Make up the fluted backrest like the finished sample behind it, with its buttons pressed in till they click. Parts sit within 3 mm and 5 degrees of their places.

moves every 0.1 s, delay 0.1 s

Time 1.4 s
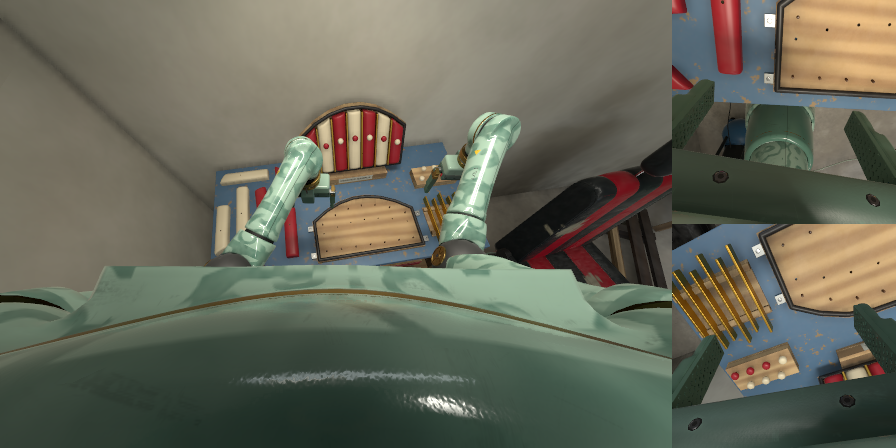C566 R580645346499600501400499501110e555604279 L481656338500600500600500498110e449607273 E500566

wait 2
R502500499500498498500
R505500499499495495500
R508500498499492492500
R511500498498488490500
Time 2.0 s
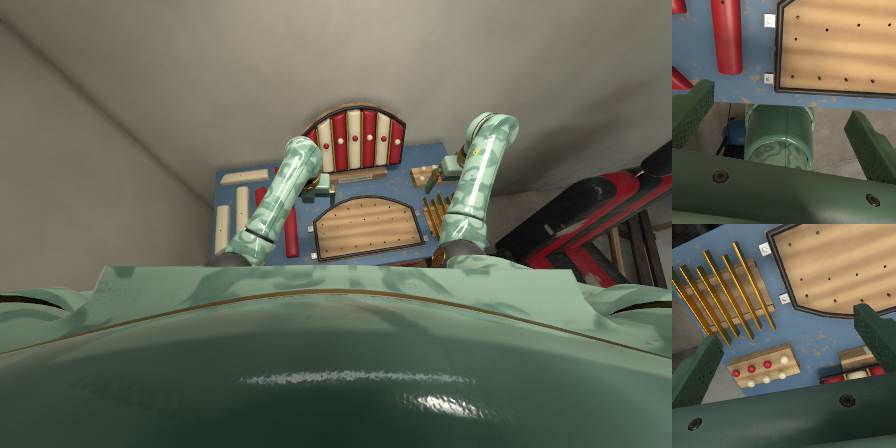C566 R582645346504600500400504496110e555604279 L481656338500600500600500498110e449607274 E500566

R513499498497485487500
R515498498497481483500
R516496499496477480500
R518493500493474477500
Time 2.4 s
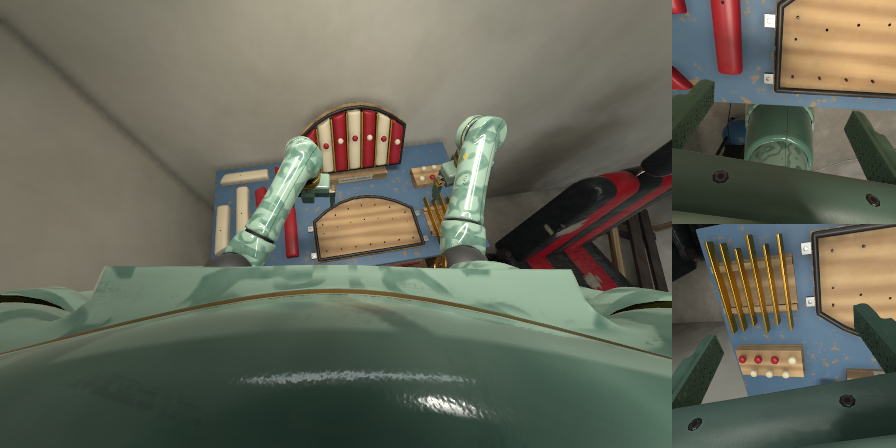C566 R588645345525597499407524472110e556606276 L480656338500600500600500498110e449607273 E500566

R519489502491471474500
R521484504488466470500
R526475507483462463500
R531464509478462456500e514505485 L500499499
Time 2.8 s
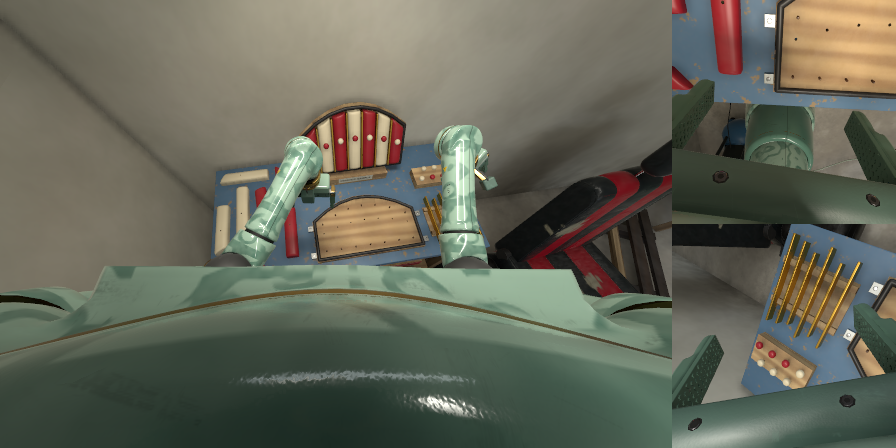C566 R595641346556582505438546436110e559608271 L481656338500600500600500498110e449607273 E500566

R532452511474464451500e514504486
R528441512469468446500e516503486
R519433514465473442500e519503487
R504429515462479438500e520502488
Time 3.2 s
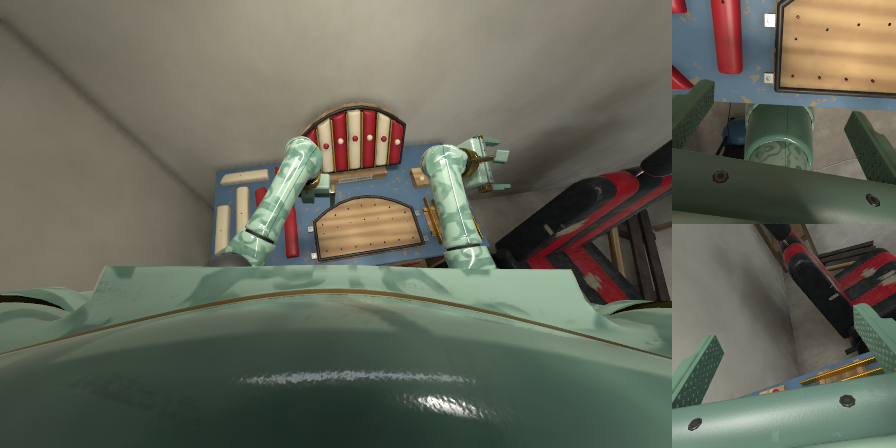C566 R609618351594525525520522405110e566610265 L481656338500600500600500498110e449607273 E500566

R485428517460484432500e521500487
R464435517460490427500
R443446515460496421500
R425464512463502417500
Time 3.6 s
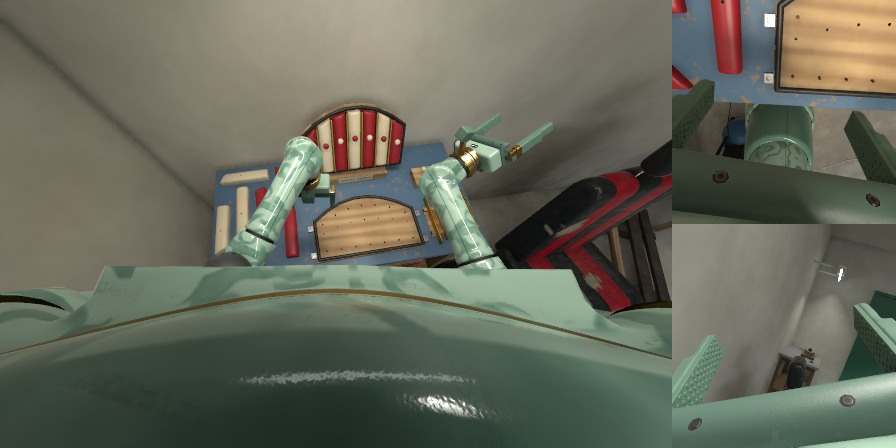C566 R600590358575457551518440422110e574610260 L481656338500600500600500498110e449607273 E500566

R412485507469507412500
R404510499477510407500
R403536490485512403500
R409560479495512400500e528492485
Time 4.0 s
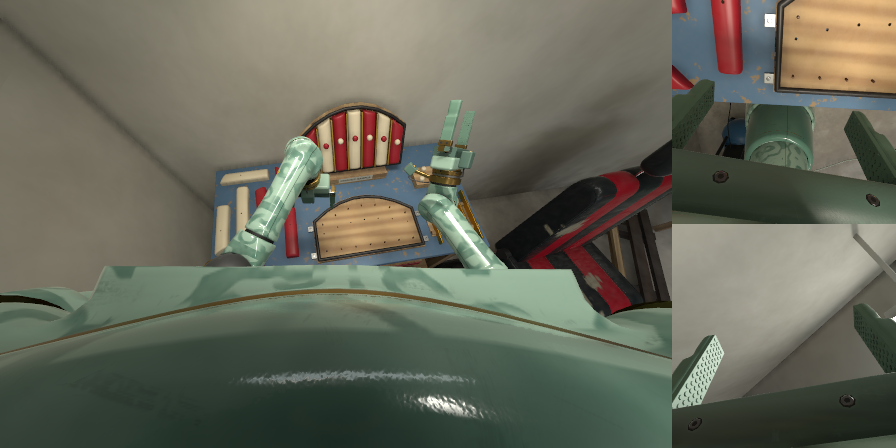C566 R562587360501432573423453457110e583609253 L481656338500600500600500498110e449607273 E500566

R422581467506508400500e529490487
R441590458516502404500e528488489
R462583455524494415500e528486493
R480560457528485433500e528484501
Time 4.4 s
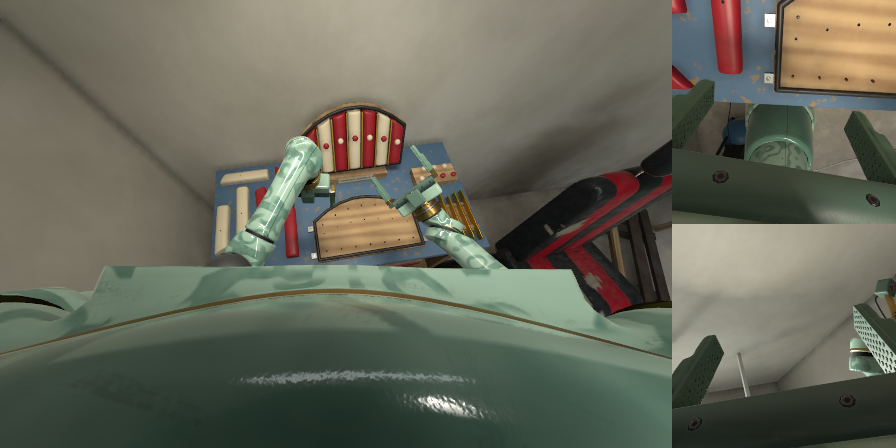C566 R531621346435474571440575472110e593605247 L481656338500600500600500498110e449607273 E500566

R492532463527477453500e529481510
R500510467520470470500e528479517
R506501468511466478500e528476522
R514499470505465479500e528472526
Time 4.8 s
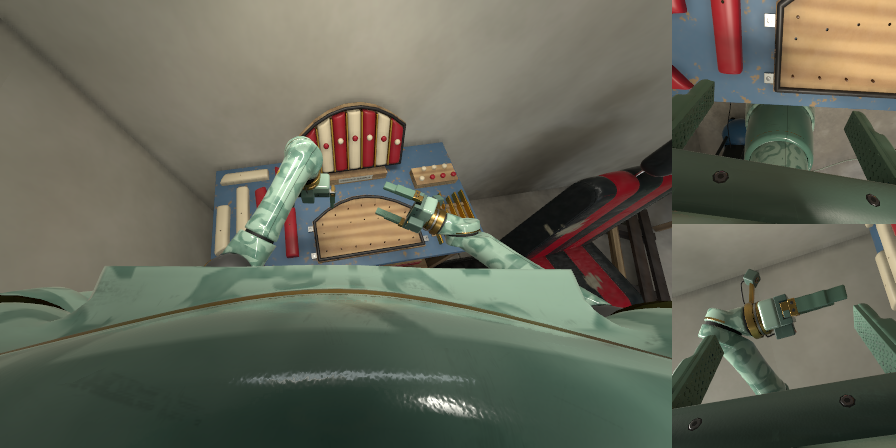C566 R528633330408504539503600496110e604598249 L480656338500600500600500498110e449607273 E500566

R524497475502465475500e528466531
R532492485502469472500
R537487495503476472500
R541485501503482473500e523455525
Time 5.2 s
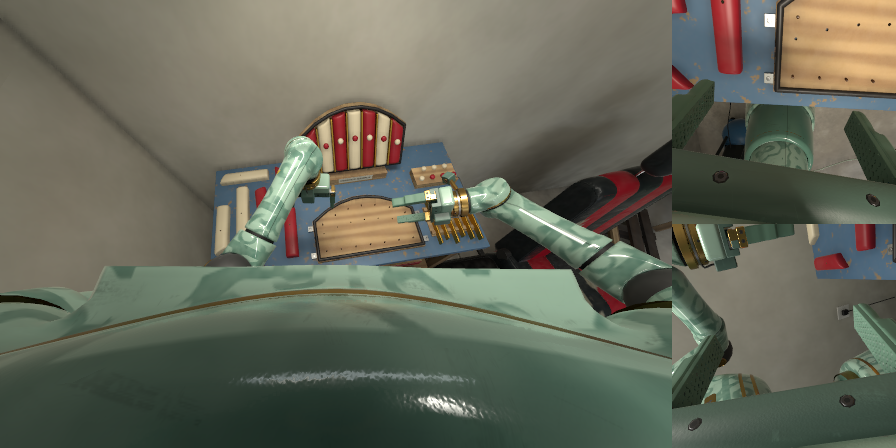C566 R539632321408539497539592510110e616584260 L480656338500600500600500498110e449607273 E500566

R545484504502487473500e520455519
R550483505501491473500e518457512
R553482505501495474500e516459506
R554481504502498475500e515462499
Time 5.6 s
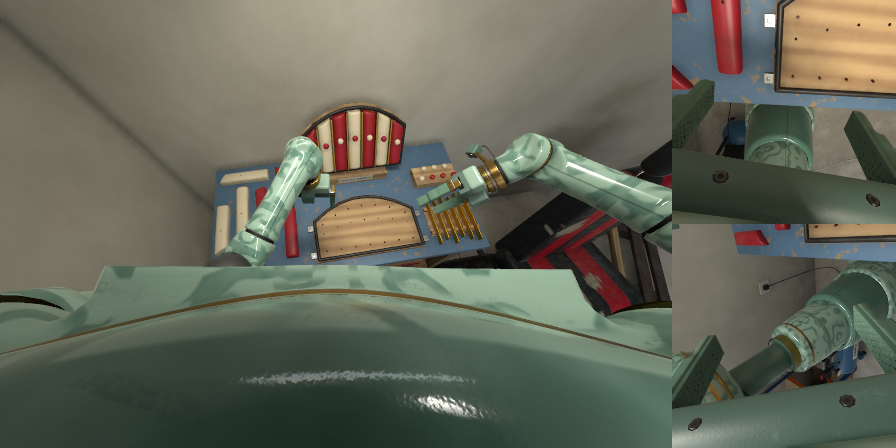C566 R558627322432571485568570522110e625566268 L480656338500600500600500498110e449607273 E500566

R554480504502501476500e513464496
R552480502501503477500e511468493
R550479501501505479500e509472491
R547479500502506481500e508476488
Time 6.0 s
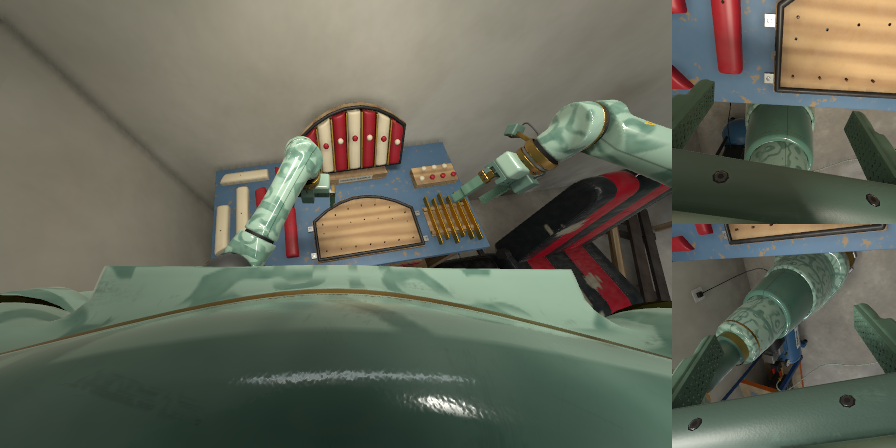C566 R581619323460591488588542522110e631551266 L480656338500600500600500498110e449607273 E500566

R543480499502507483500e507480486
R539481497502508485500e506483485
R534482496502508487500e505487485
R530484495502508488500e504490487
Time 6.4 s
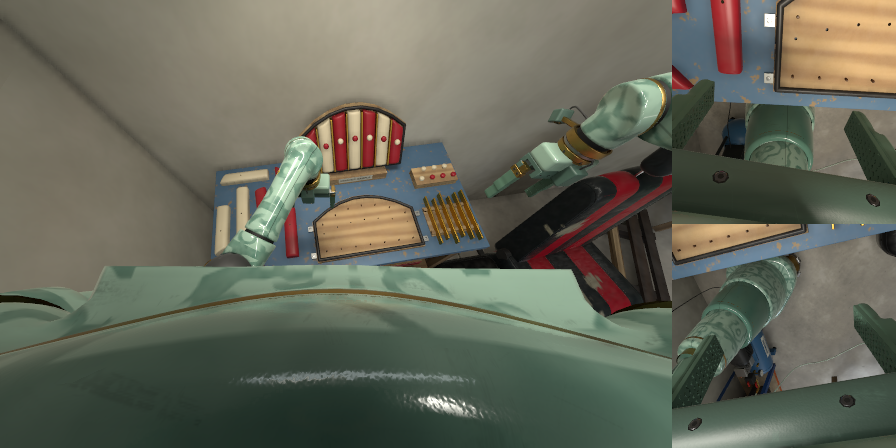C566 R599612322481598494597520513110e634542260 L481656338500600500600500498110e449607273 E500566

R526486495502507490500e504491487
R522488496502506492500e502493489
R518491496502506493500
R514493496501505494500
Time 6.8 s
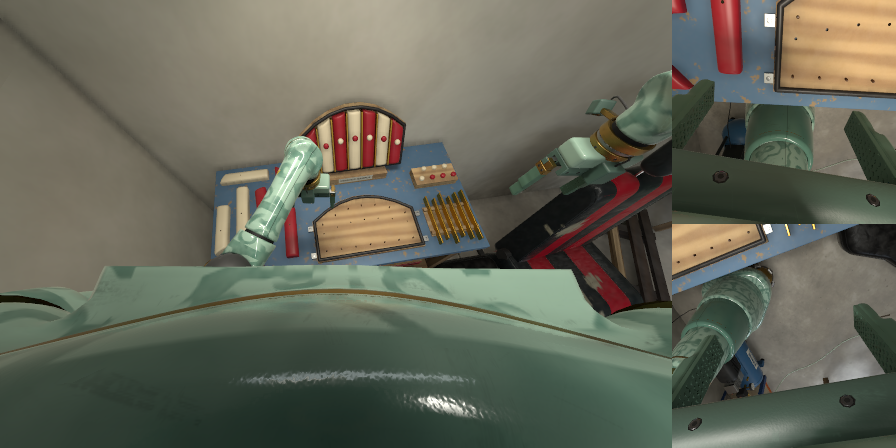C566 R609606320494600499600506504110e635538254 L481656338500600500600500498110e449607273 E500566

R510494497501504496500
R507496498501502498500
R504498498500501499500
hold
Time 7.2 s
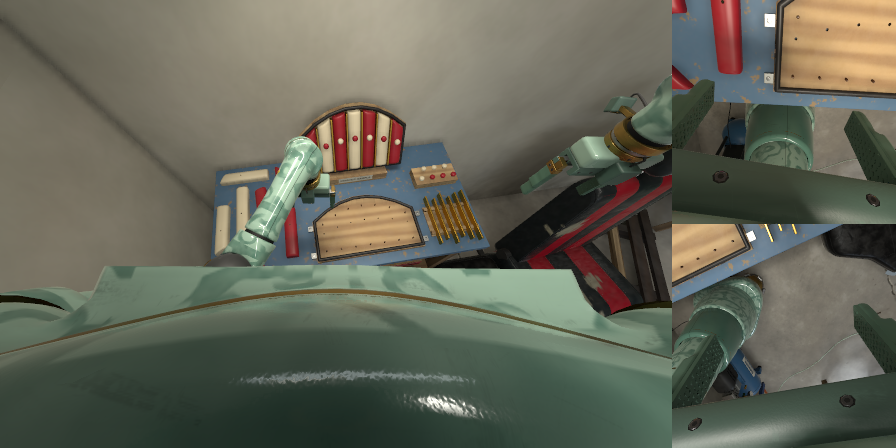C566 R614605319499600500600501499110e636537251 L481656338500600500600500498110e449607273 E500566

R500499500
hold
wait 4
R499499499
hold
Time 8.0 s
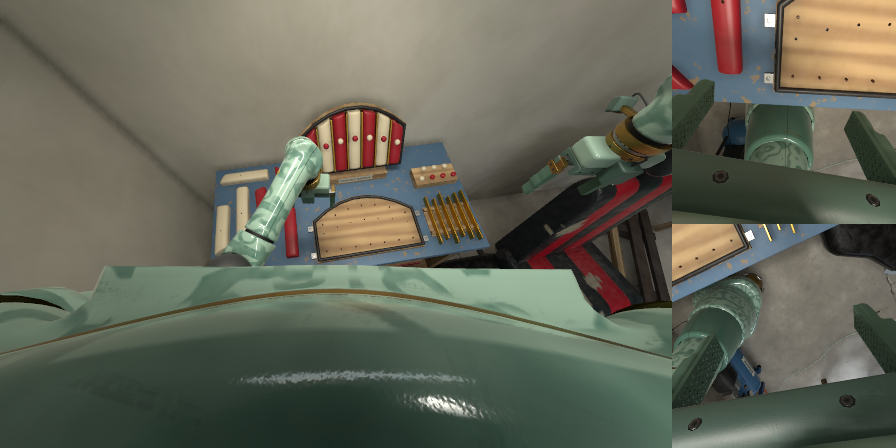C566 R614604319500600500600500499110e636537251 L480656338500600500600500498110e449607273 E500566

hold
hold
Le493500503
L500499501e482499510
Le473496515
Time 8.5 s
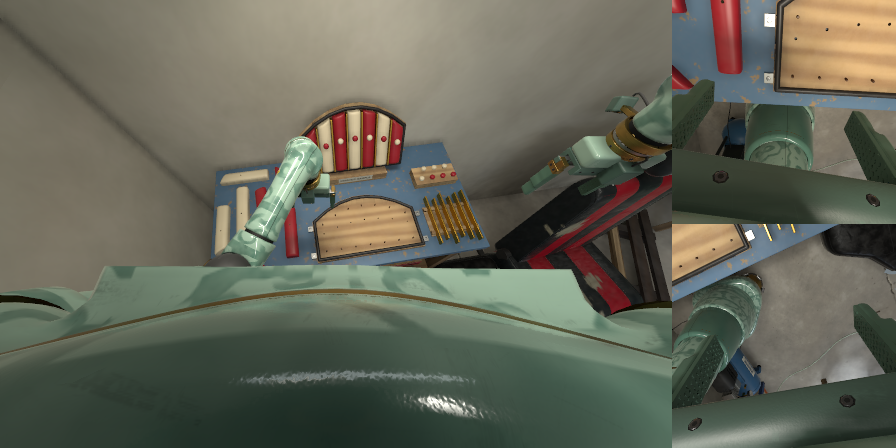C566 R614604318500600500600500499110e636537251 L480656338500600500600500498110e448607274 E500566

Le470493518
L500499500e470490519
L500499500e472487521
L501499501500500499500e474484522
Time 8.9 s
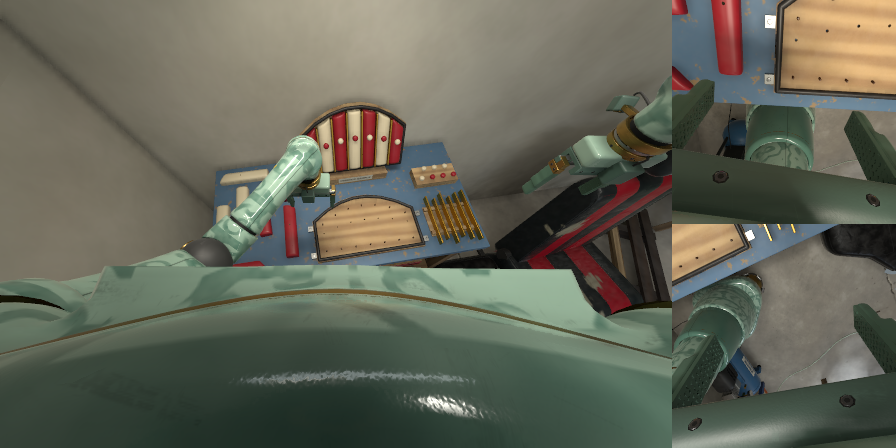C566 R614604318500600500600500499110e636537250 L481656338500600500600500498110e436604281 E500566

L499499501e476483521
R499494500 L491495499e477488512
R499488500501500499500 L482489496e476494502
R499484500 L469481494500500500500
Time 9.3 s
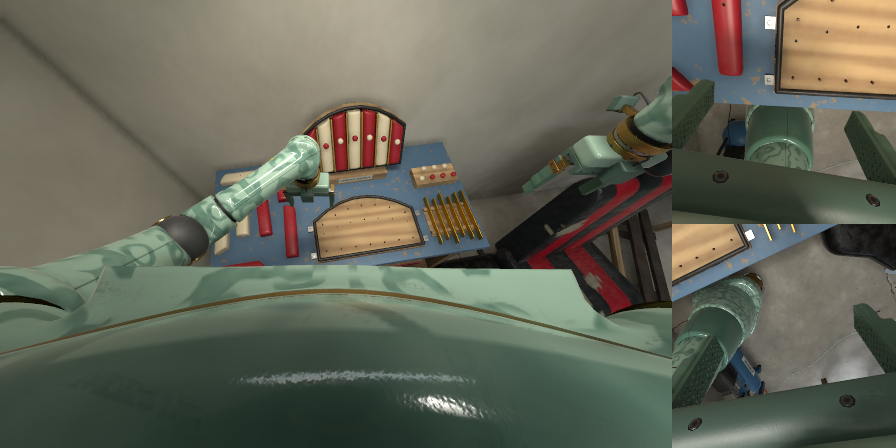C566 R614603318499600500600500499110e636537250 L479655337500600500600500498110e426598289 E500566

R498485499 L458475492
R498490500 L450471491
L447469491
L447468492
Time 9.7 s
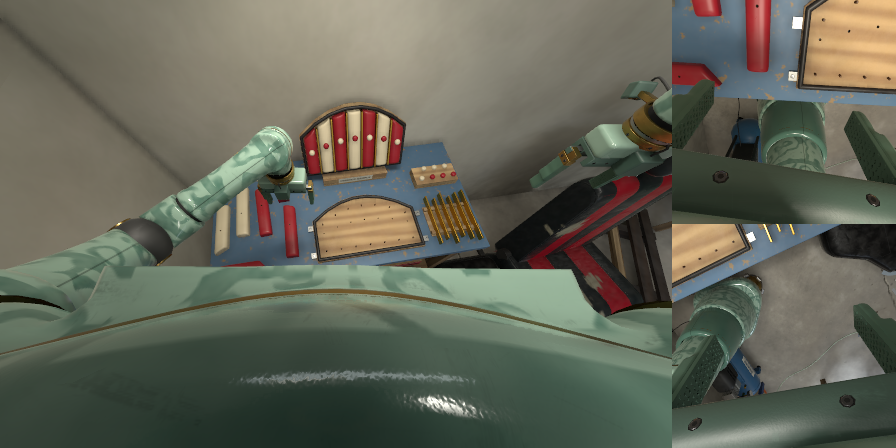C566 R613598319500600501600500499110e636536250 L463645335500600500600500498110e410595286 E500566

L447468491
L446468490
R500500499 L446468490e458473481
L446468491500500500500
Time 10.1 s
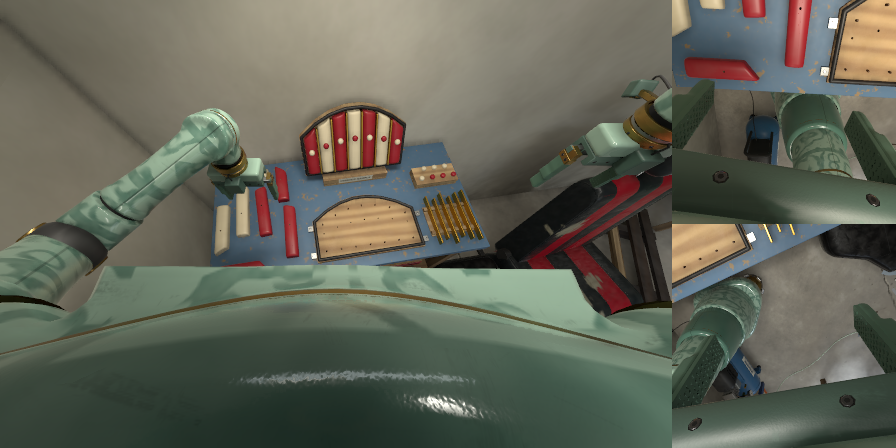C566 R613598319500600501600500499110e636536250 L441632331500600500600500498110e390585280 E500566

L446468491
L446468491
L446468491e469463475
L446469491e473463473
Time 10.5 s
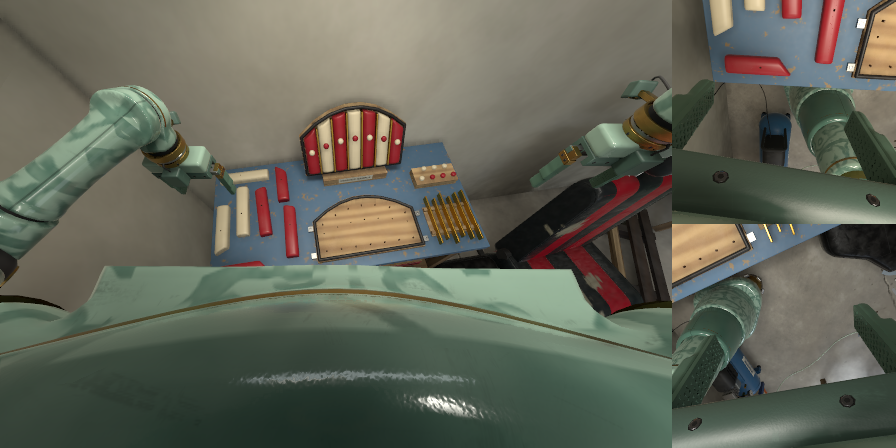C566 R613598319500600501600500499110e636537250 L418619327501600500600499498110e374571271 E500566

L447469490e477461473
L449470490
L453471492
L463477494500500501500
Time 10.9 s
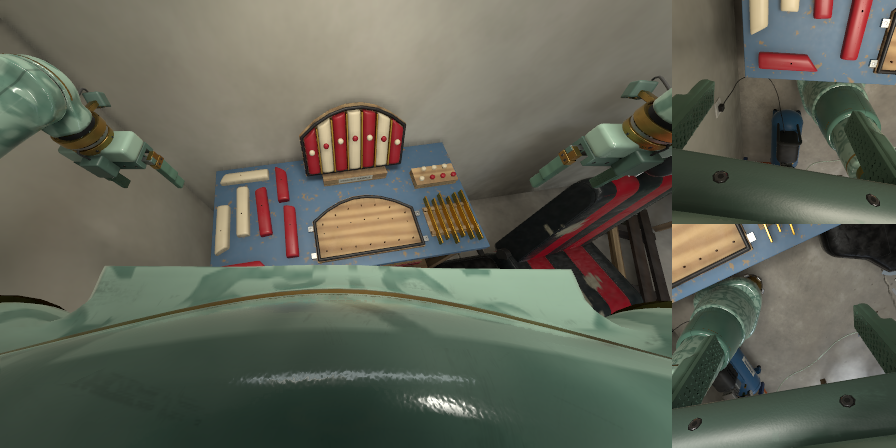C566 R613598319500600501600500499110e636537250 L396606323501600500600499499110e363555259 E500566

L475485495
L487492497
hold
L499500500
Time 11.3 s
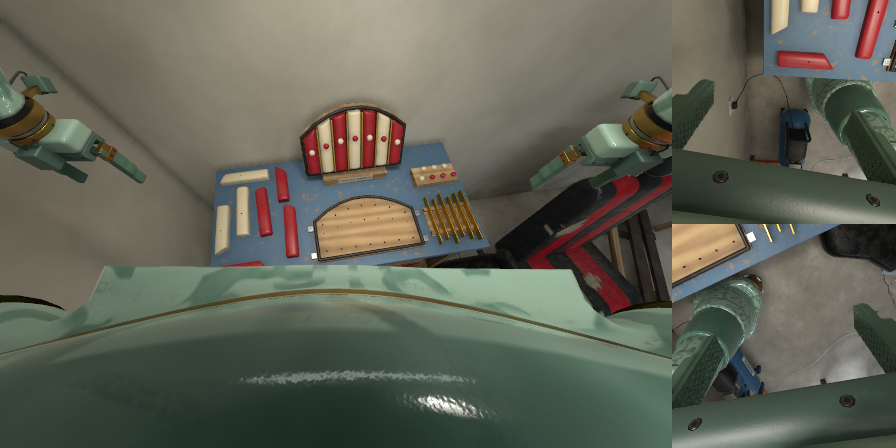C566 R613598319500600501600500499110e636537250 L385599321500600500600500499110e360542253 E500566

hold
hold
R500501500 L500501499
R500504500e500504500 L500504499e500505500
R500507499e500509499 L500508500e500508500
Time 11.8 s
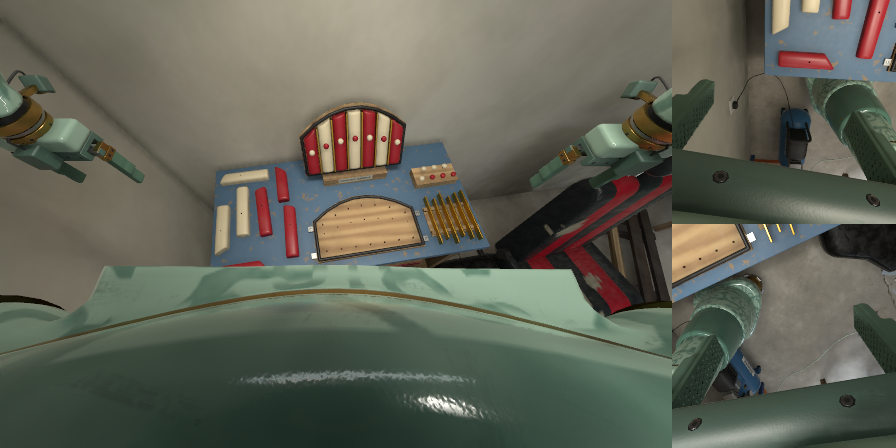C566 R613598319500600501600500499110e636537250 L384599321500600500600500499110e360542253 E500566

R500510500e500512499 L501511500e500511501
R500514500e500515500 L500513500e500513500
R500517500e500518500 L500517500e500516500
R500520499e500521499 L500520500e500518500
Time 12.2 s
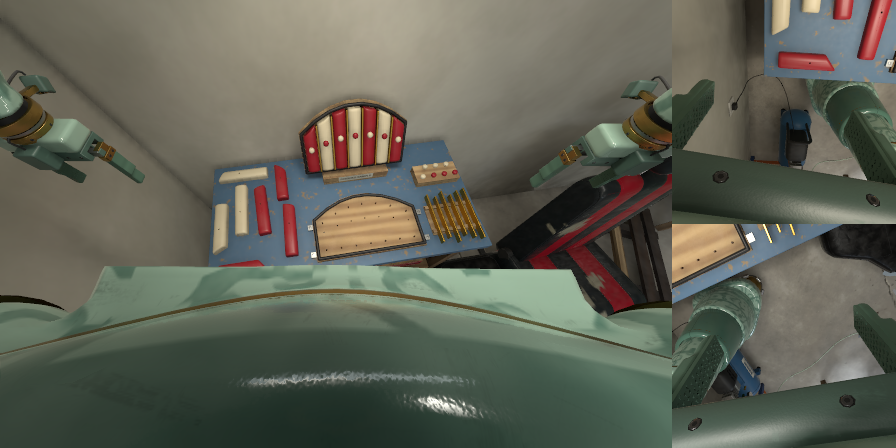C566 R613598319500600501600500499110e636537250 L384599321500600500600500499110e360543253 E500566

R500523499e500522499 L500523500e500520500
R500526500e500523500 L500525499e500521500
R500527500e500523500 L500527499e500522500
R500525500e500523500 L500525500e500521500
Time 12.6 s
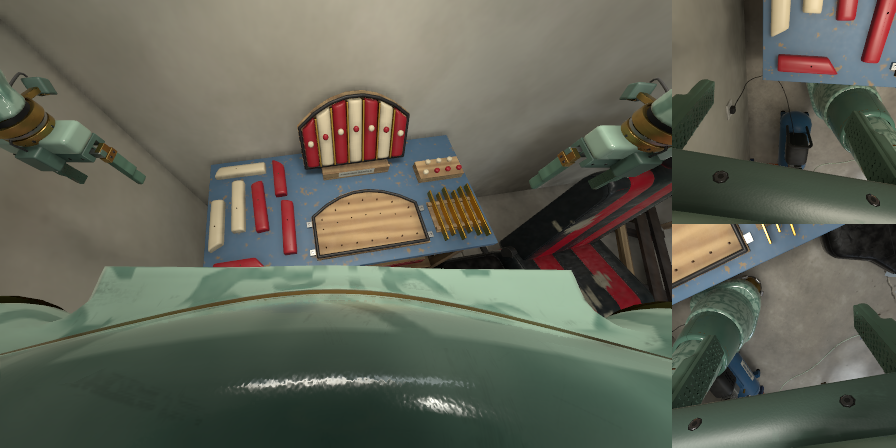C566 R613598318500600501600500499110e636538250 L384599321500600500600500499110e360542253 E500566

R500521500e500522500 L500522500e500520501
R500521500e500522500 L499521500e500520500
R500522500e500522500 L500522499e500520500
R500522499e500522500 L500522500e500520501
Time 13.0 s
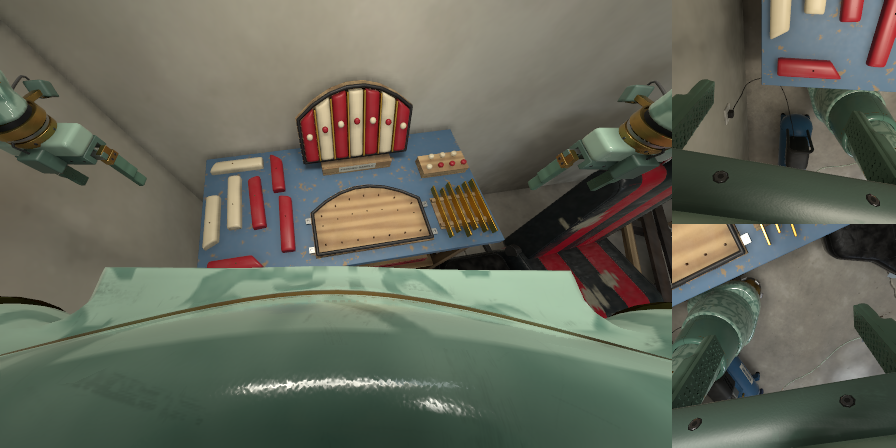C566 R613599318500600501600500499110e636537249 L384600321500600500600500499110e360541253 E500566

R500522499e500522500 L500521500e500520501
R500522500e500522500 L500522500e500520501
R500521500e500522500 L500521499e500519501
R500521500e500522500 L500521500e500519501
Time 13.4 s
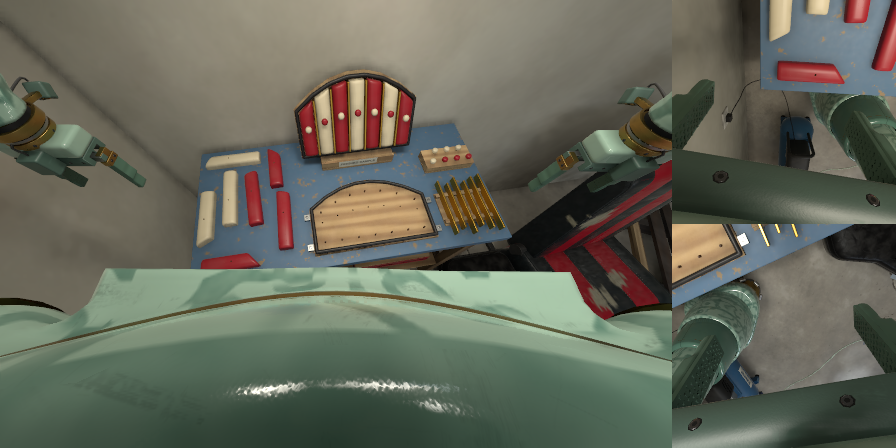C566 R613600317500600501600500499110e636537249 L384600320500600499600500499110e360540252 E500566

R500523500e500522500 L500523500e500519501
R501522500e500521500 L500522500e500518501
R500520499e500521500 L500521500e500517501
R500521499e500521500 L500521500e500517501
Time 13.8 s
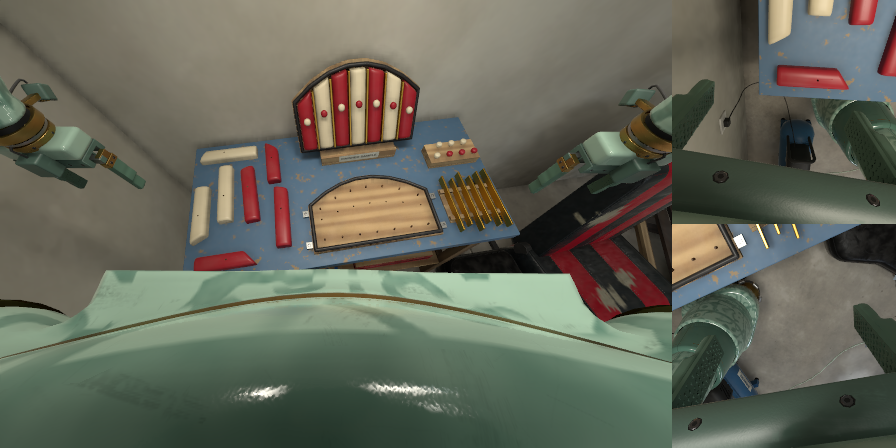C566 R613600316500600501600500499110e636536248 L384600319500600500600500499110e360538251 E500566

R500522500e500521501 L500521500e500517501
R500521500e500520501 L500521499e500516501
R500520500e500519501 L500520499e500516501
R500520500e500519501 L500519500500500500500e500516501
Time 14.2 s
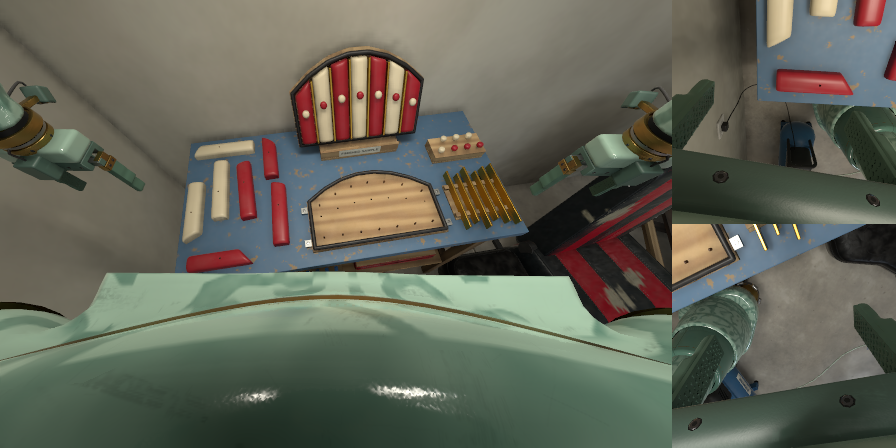C566 R613599315500600501600500499110e636536246 L384601317500600499600500499110e359536250 E500566

R500519500e500518501 L500519500e500514502
R500517500e500517500 L500519499e500512502
R500518499e500516500 L500518500e500511502
R500517499e500515501 L500517500e500511502
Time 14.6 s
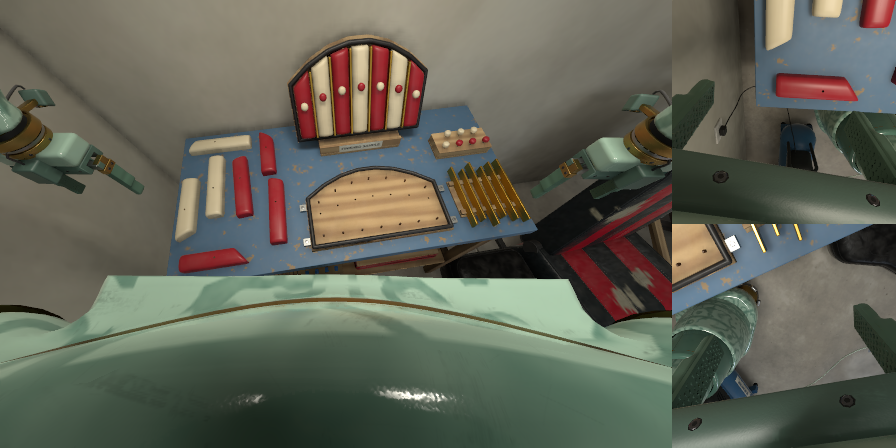C566 R613600313500600501600500499110e636536245 L384601316500600499600500499110e359534249 E500566

R500516500e500515501 L500516500e500510502
R500515500e500515501 L500514500e500509502
R500515500e501515500 L500515500e501508501
R500516500e501515501 L500516500e501509501
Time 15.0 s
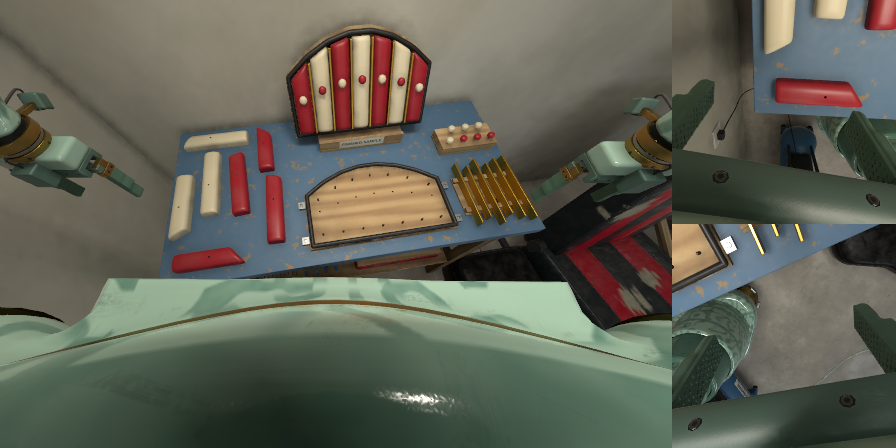C566 R613600312500600501600500499110e637536244 L384601315500600499600500499110e359532248 E500566

R500516499e500514501 L500516500e501509502
R500515500e501512500 L500515500e501509501
R500514500e500511501 L500514499e501508501
R500514500e500511501 L500513499e502506501
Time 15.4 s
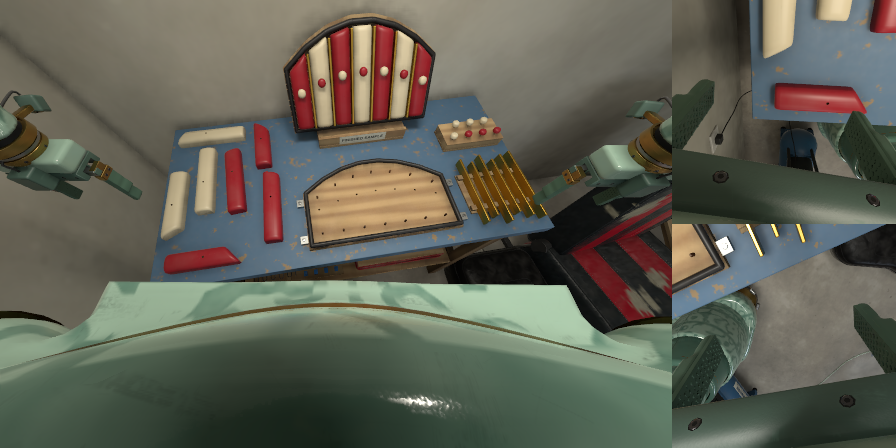C566 R613600310500600501600500499110e637535242 L384601313500600499600500499110e360529247 E500566

R500517500e500513501 L500517500e501507503
R500517499e500514501 L500517500e502508504
R500517500e500514501 L500517500500501500500e502508503
R500520499e500515502 L500520500e502509504
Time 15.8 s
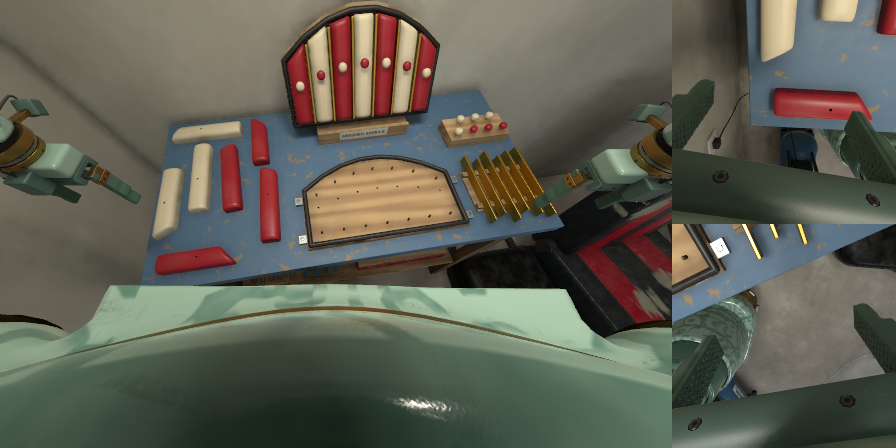C566 R613600308500600501600500499110e636533240 L384601310500600499600500499110e360524246 E500566

R500519500e500515501 L500520500e502508504
R500517500e500513501 L500518500e502507503
R500517499e500512501 L500517499e503506503
R500518499e499513501 L500518499e503506504
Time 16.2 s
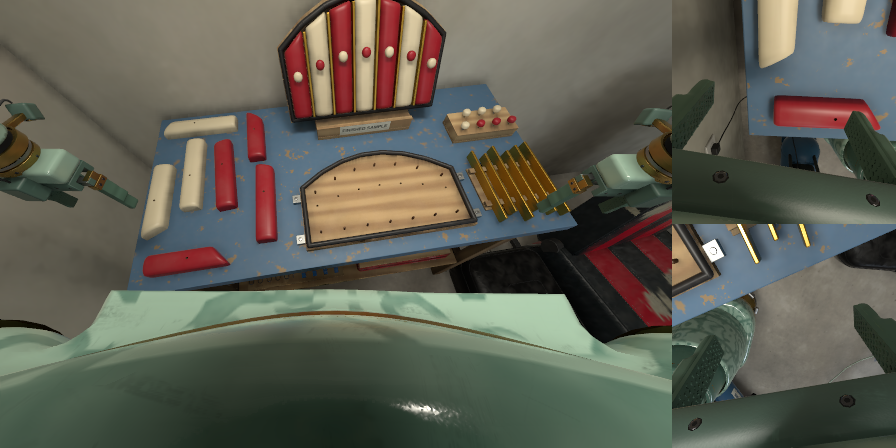C566 R613599305500600501600500499110e636532238 L384600308500600499600500498110e361520245 E500566

R500518500e499512501 L500518500e504506504
R500515500e499511501 L500515500e505505503
R500512499e499509500 L500512500e505503503
R500508499 L500508500e504500503
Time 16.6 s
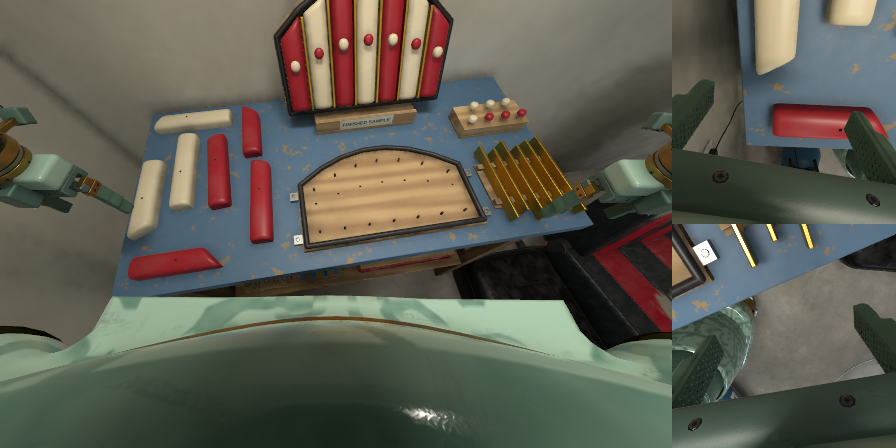C566 R613598301500600501600500499110e636527234 L384599304500600499600500498110e362513242 E500566

R500505500 L500504499e502498502
Le501497501
hold
hold
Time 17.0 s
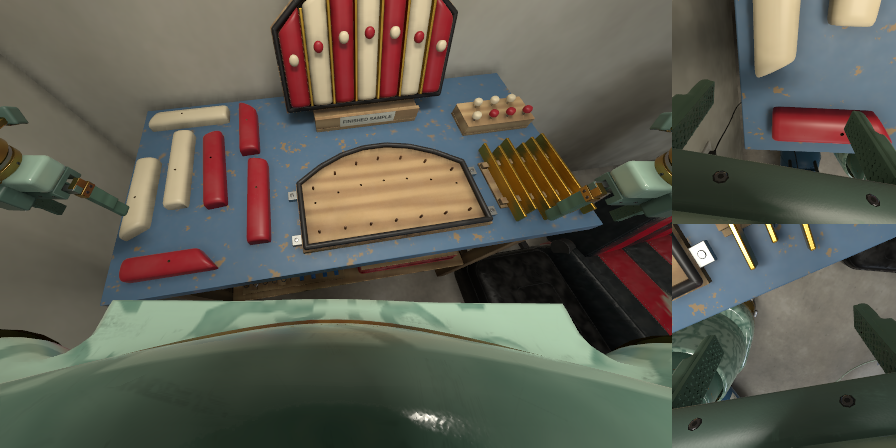C566 R613597300500600501600500499110e636525233 L384598302500600499600500498110e364509242 E500566

hold
R500502499e499493502 L500503500e503495504
R500508499e497487505 L500509500e508489510
R500513500e495486508 L500513500e512487513
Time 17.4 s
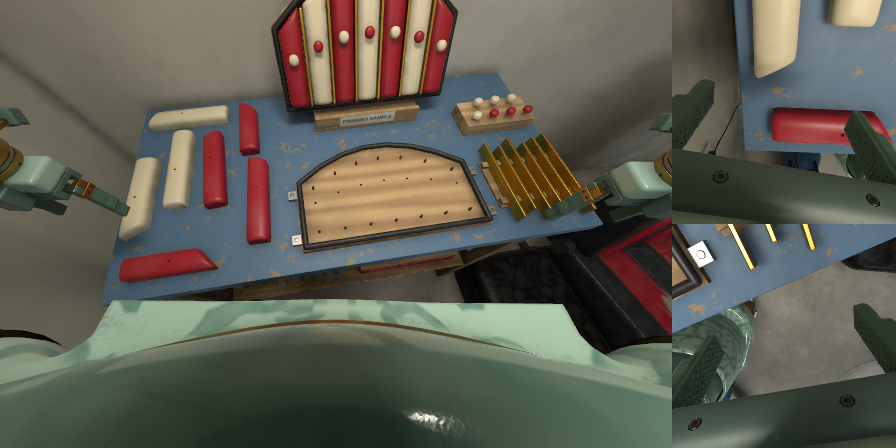C566 R613597300501600501600499498110e636524233 L384598302500600499600500499110e364508242 E500566

R500512501e493485509 L501512500e512489512
Re493482507 Le509489508
L500500499
hold
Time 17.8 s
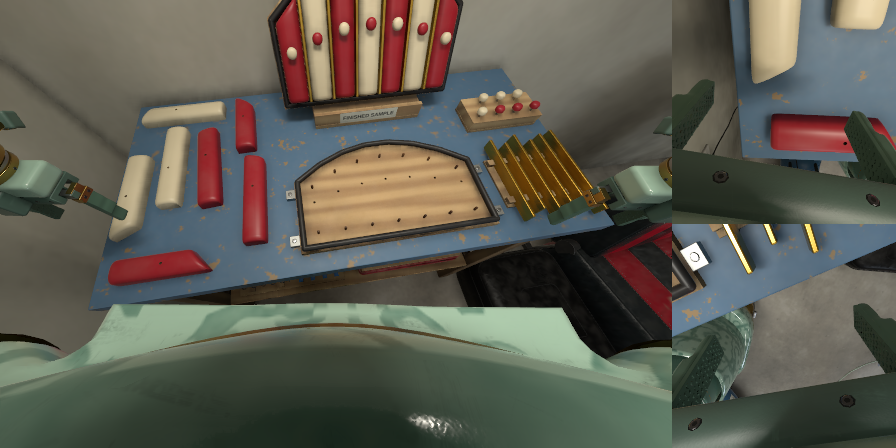C566 R613597298501600500600499499110e633513234 L384597300500600499600500499110e369498245 E500566

hold
hold
E499498
E495486
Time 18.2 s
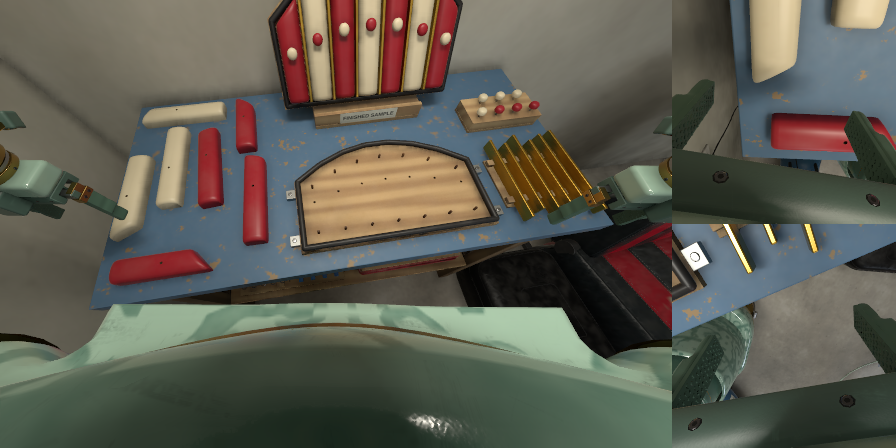C566 R613597298500600501600500499110e633512234 L384598300500600499600500499110e369498245 E500566

E489470
E485461
E488469
hold
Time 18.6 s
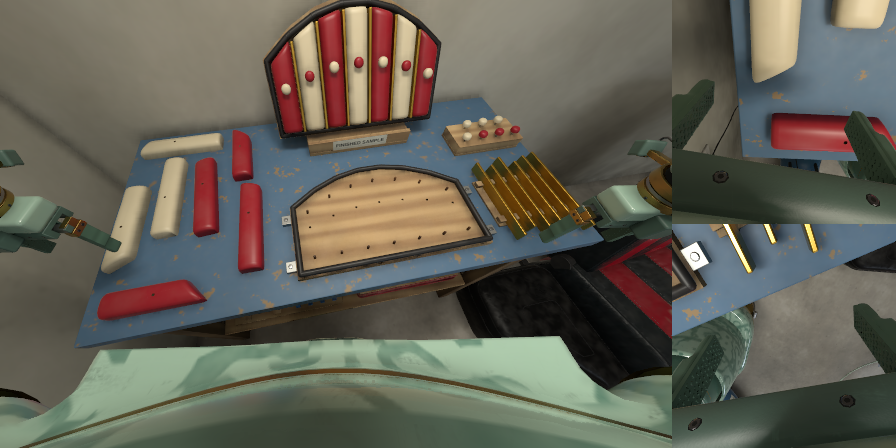C559 R611598301500600501600500503110e633513239 L381599293500600499600500503110e369499238 E498560

hold
hold
hold
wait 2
L497502507500498500460
